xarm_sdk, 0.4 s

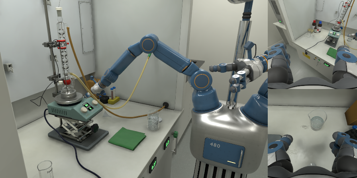R 148 -832 144, 2 -72 -69, -100 1 -3, 93, tips 0 -59 116, 15 57 118, -15 57 118. L 416 -35 448, 50 -81 -29, -83 -55 10, 115, tips 0 72 116, 15 -71 117, -15 -71 117. Camera 1144 0 637, -84 -43 -34, -46 89 0
right.set_servo_cartesian([147.6, -831.8, 143.8, -177.2, -46.1, -92.6])
right.set_gripper_position(690)
right.move_thumb(0.0, -58.9, 116.1)
right.move_index(15.0, 56.8, 117.8)
right.move_middle(-15.0, 56.8, 117.8)
left.set_servo_cartesian([415.7, -35.0, 448.4, 160.2, -72.0, -37.5])
left.set_gripper_position(850)
left.move_thumb(0.0, 72.0, 115.6)
left.move_index(15.2, -70.7, 117.3)
left.move_middle(-15.2, -70.7, 117.3)

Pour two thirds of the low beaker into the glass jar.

right.set_servo_cartesian([141.7, -863.6, 109.7, -179.9, -54.8, -102.9])
right.set_gripper_position(689)
right.move_thumb(0.0, -58.6, 116.7)
right.move_index(15.0, 57.1, 117.7)
right.move_middle(-15.0, 57.1, 117.7)
left.set_servo_cartesian([415.6, -35.0, 448.5, 160.3, -72.0, -37.6])
